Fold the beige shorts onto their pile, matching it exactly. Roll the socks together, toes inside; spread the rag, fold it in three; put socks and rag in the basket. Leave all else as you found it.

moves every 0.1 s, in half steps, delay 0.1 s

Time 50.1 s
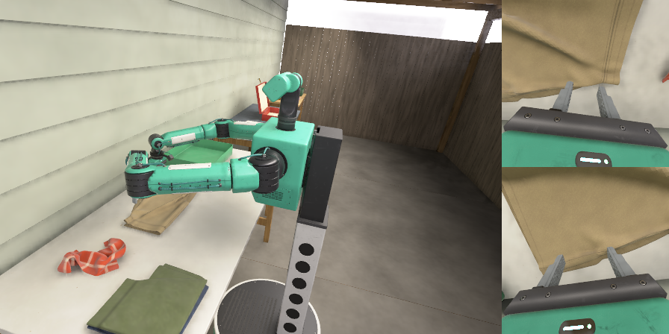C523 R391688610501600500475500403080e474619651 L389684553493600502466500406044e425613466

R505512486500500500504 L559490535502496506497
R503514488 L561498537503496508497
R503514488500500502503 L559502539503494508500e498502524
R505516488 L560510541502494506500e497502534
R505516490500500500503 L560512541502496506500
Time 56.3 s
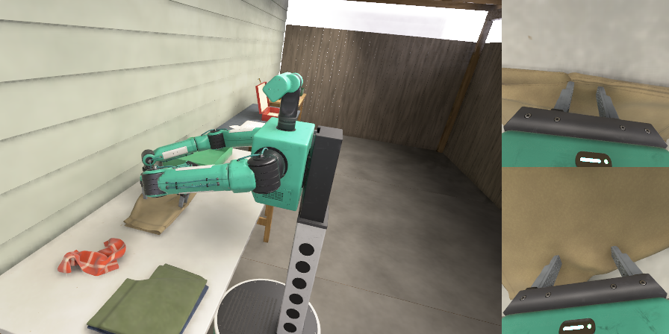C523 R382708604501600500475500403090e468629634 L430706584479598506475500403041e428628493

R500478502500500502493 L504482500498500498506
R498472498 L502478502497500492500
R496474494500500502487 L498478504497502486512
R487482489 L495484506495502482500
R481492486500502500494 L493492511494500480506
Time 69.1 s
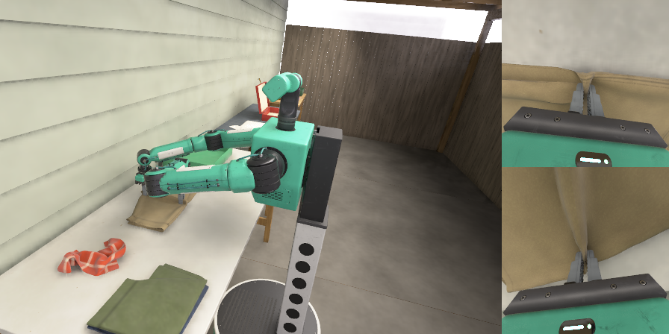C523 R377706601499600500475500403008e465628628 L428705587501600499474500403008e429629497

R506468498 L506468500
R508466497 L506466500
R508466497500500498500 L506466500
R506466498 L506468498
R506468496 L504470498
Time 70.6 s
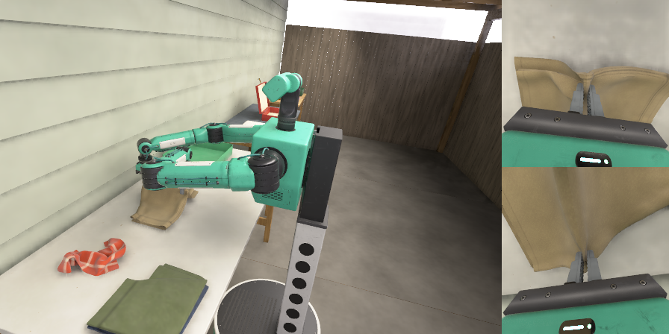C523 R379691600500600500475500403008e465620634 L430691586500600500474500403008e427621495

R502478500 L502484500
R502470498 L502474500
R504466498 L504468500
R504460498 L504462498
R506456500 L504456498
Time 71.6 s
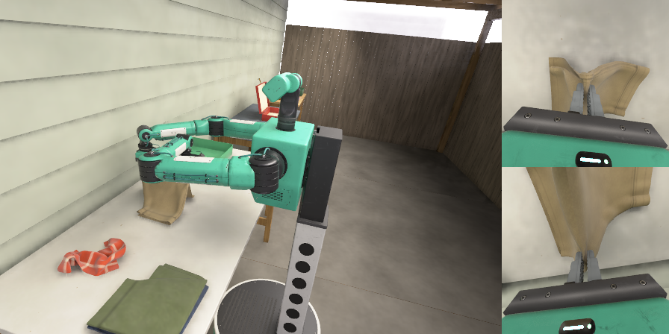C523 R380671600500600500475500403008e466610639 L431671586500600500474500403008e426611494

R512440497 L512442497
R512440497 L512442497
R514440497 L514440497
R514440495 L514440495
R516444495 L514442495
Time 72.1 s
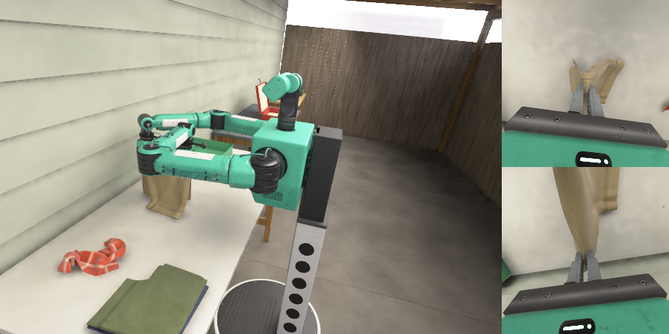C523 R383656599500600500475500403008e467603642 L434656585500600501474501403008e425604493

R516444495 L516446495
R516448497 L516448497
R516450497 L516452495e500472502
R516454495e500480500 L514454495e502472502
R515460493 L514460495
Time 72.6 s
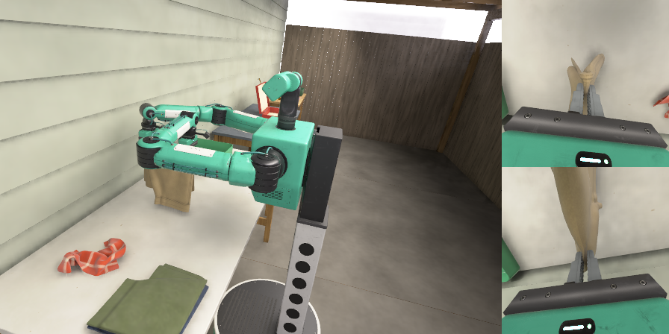C523 R386643598500600500475500403008e468595644 L437643585500600501474501403008e425596493

R516468495 L514468495
R510466497 L510468497
R510476497 L512476497
R506484498 L508486497
R504492498
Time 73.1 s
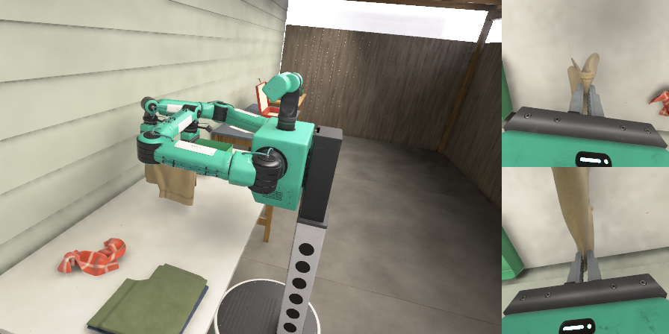C523 R389637597500600500475500403008e469593645 L439637584500600501474501403008e425594493

L502498498
hold
hold
R504496502500504500500 L502494496500502500500
R504494504500508500500 L499492490498504498500
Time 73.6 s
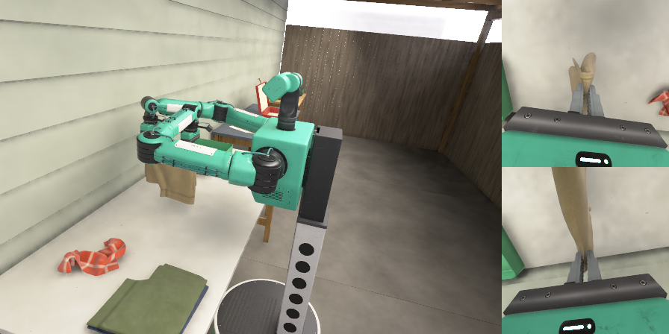C523 R389637597500600500474500404008e469593645 L439637584500600500474500403008e425594493

R502490504500510502500 L497490486498508498500
R502488504500512502500 L497488484500512500500
R504488504500514500500 L495486482500514502500
R504488506500516500500 L494486478500514502500
R504486506500518500500 L492486477500518500500
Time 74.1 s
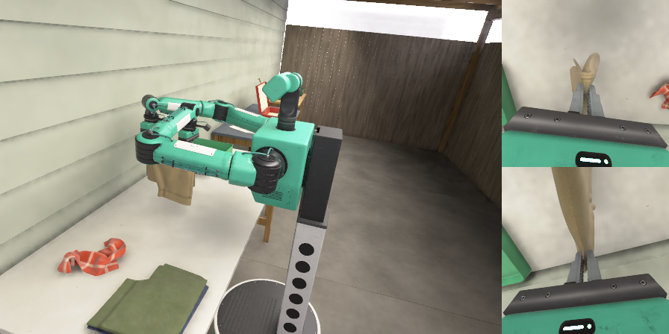C523 R389635599500600500463500407008e470592646 L438634580500600500464500407008e425593489

R505484508500518502500 L492486477500520500500
R507482507500520502500 L490484475500520502500
R507482507502522502500 L488482473500520502500
R509482507502522502500 L486482473500522502500
R509480507500524502500 L484482471500524502500
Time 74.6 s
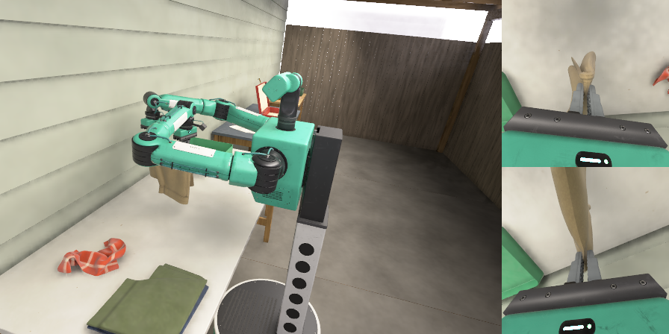C523 R390631601498600501447500415008e471590648 L434631573499600500447499415008e425592483

R511480509500526502500 L484480471500526502500
R511480507500526502500 L482478471500526502500
R513480507500526504500 L481478469500526504500e502488470
R513478507500528504500 L479480470500526506500
R515480507500528506500 L478482472500528506500
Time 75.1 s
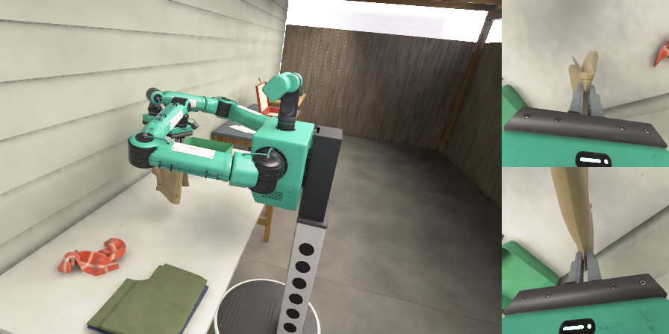C523 R392626604496600502428498430008e473588651 L429626566496600501429498430008e425590475

R514484505498528506500 L474484472498528504500
R514490505498528506500 L474490472498528506500
R516494505498530506500 L472496474498528506500
R518496501500530506500 L474498476498528506500
R518498501500530506500 L472498474499530508500
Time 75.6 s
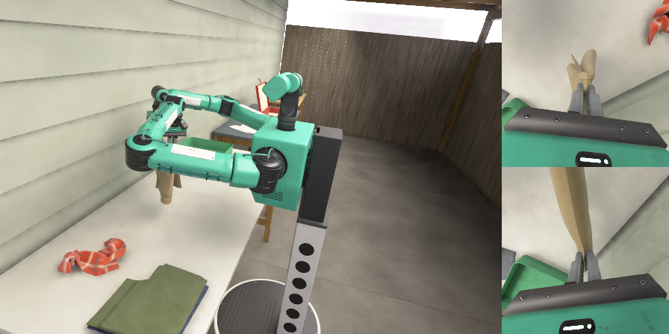C523 R396624605491600503413493452007e477587656 L421624559492600501413494450008e425590468

R518498501499528508500 L472496476501530508500
R518498499499528508500 L472496478499528508500
R520498498499528508500 L470496480499528510500
R520498496497528508500 L470498482499526510500
R520496496497528510500 L471498484499526510500
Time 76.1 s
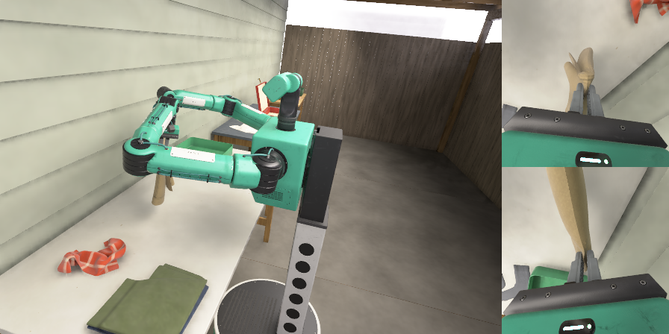C523 R400624605485599504404486475007e480588660 L413624554485599504404486474008e426591462

R518496495497526510500 L471496486497526510500
R517496493499524508500 L471496486497526510500
R517498493497524508500 L473496486497524510500
R517498493497524510500 L473498488497522510500e503494488
R517498493497524510500 L475498492497522510500
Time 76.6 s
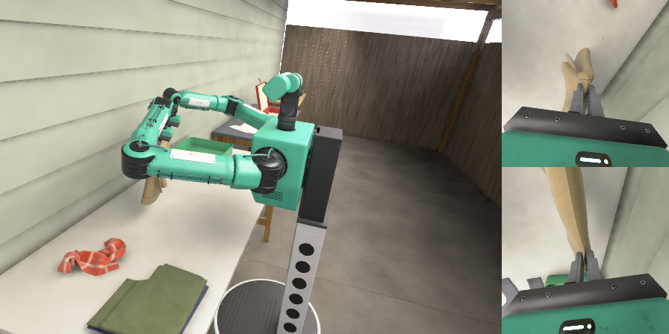C523 R404624603477597506403477498007e483588664 L405624551477597505403478497008e427590458

R517496491497522508500 L477496494497522510500
R515496491497520508500 L479496494499520508500
R513496491497518508500 L479496494499518508500
R513498491497516508500 L481498493497516508500
R511498493497514508500 L484498495497514508500
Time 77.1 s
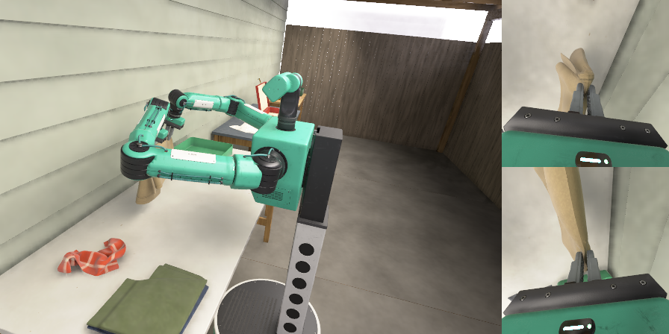C523 R407624601471595508406470515007e485588666 L399624549471595507406470514008e427590456

R511498493498512506500 L486496497497512508500
R509496493498512506500 L490496499498510506500
R507496493498510506500 L492496499498510506500
R506496496
L500498498
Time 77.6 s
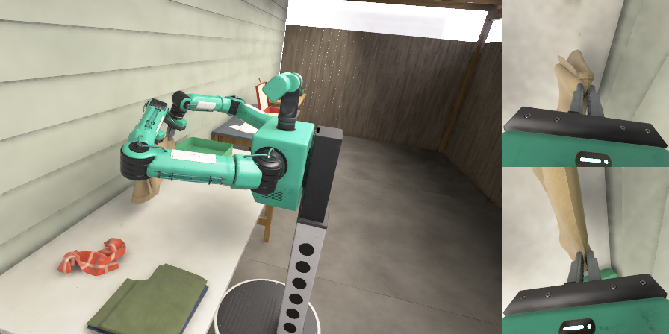C523 R408624600467594509409466524007e485588666 L395624549467594508409466523008e427590455

hold
hold
hold
hold
B500501500
B497504500
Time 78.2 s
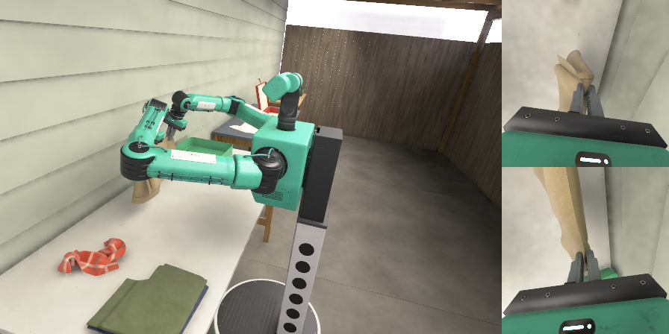C523 R408624600467594509409466524007e485588666 L395624549467594508409466523008e427590454

B493510500
B489517500
L505494494 B485524501
B480530501
R502498494500502500500 B476535501
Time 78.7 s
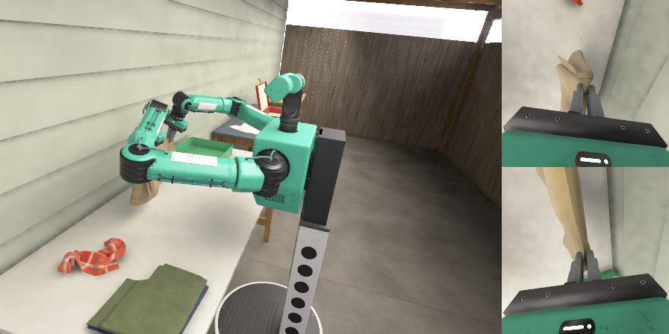C523 R411624590467594509409466524007e488588655 L398624540467594508409466523008e431590443

B474540501
B471545501
B468549501
B465553501
B463556501
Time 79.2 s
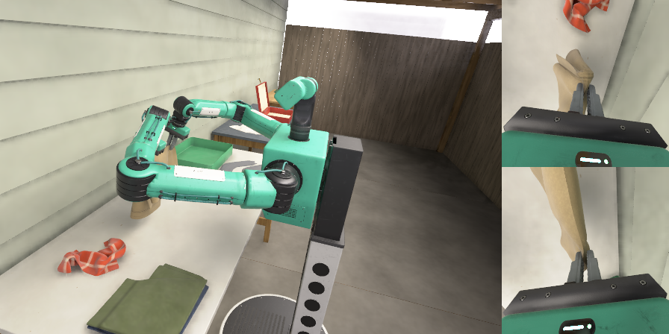C523 R419624564467594509409466524007e497588627 L406624513467594508409466523008e440590415

B461558501
B460560502
B459561502
B459563501
B459563501
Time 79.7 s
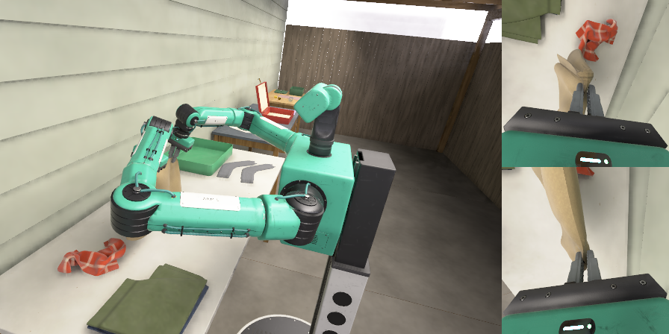C523 R431624527467594509409466523007e508588591 L418624476467594508409466522008e453590378

B460561501
B460559502
B462557502
B463555501
B467551501
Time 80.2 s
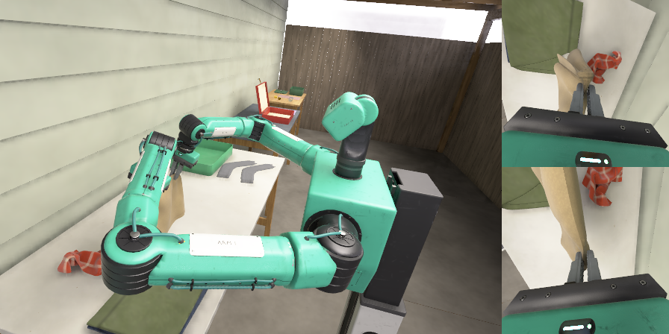C523 R443624491467594509409466523007e520588555 L431624440467594508409466522008e465590343

B469548501
B472543501
B475538501
B479531501
B482526501
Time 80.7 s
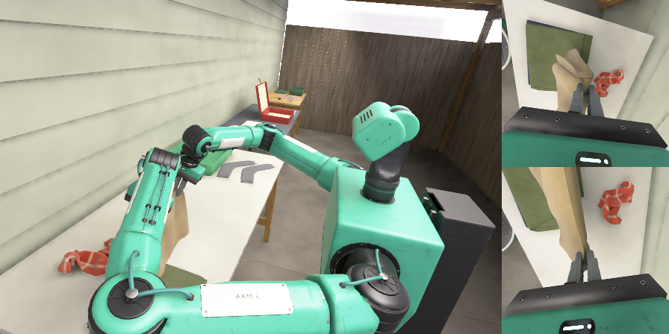C523 R451624464467594509409466523007e527588531 L439624413467594508409466521008e474590318

B486520500
B491514500
B495508500
R502498504
hold
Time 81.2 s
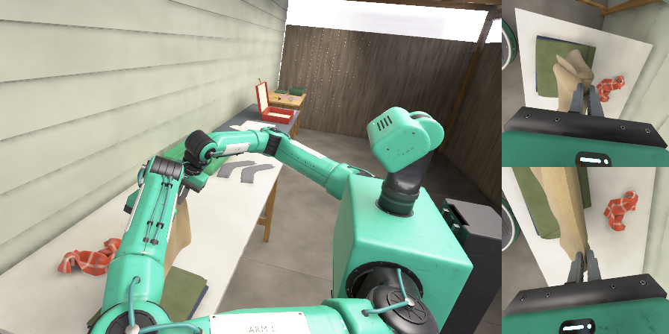C523 R455624454467594509409466523007e530588523 L442624404467594508408466521008e476590311

hold
hold
hold
hold
hold
